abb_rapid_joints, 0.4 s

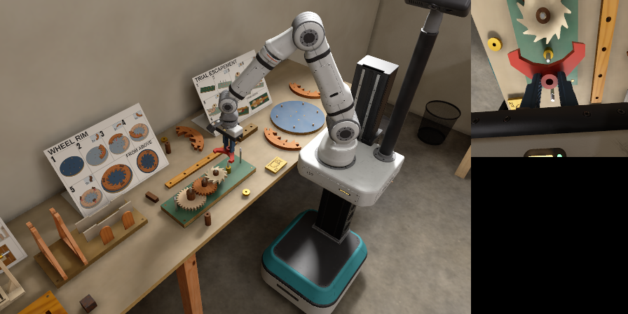R joints 52 21 122 0 37 131, 327 -342 133, 0 0 -100, -6 -100 0, 23. Torso joints 563. Base. Camera 1169 421 1113, -56 -48 -67, -65 76 0
MoveAbsJ [52.1,21.2,121.6,0.1,37.3,131.0], vmax, fine, tool0;
g_MoveTo 22.8;
Set_torso [563.0];
Set_base [0.0,0.0,0.0];

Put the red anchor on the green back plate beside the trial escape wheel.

MoveAbsJ [52.1,21.1,121.7,0.1,37.3,130.9], vmax, fine, tool0;
g_MoveTo 0.0;
Set_base [13.4,0.0,0.0];
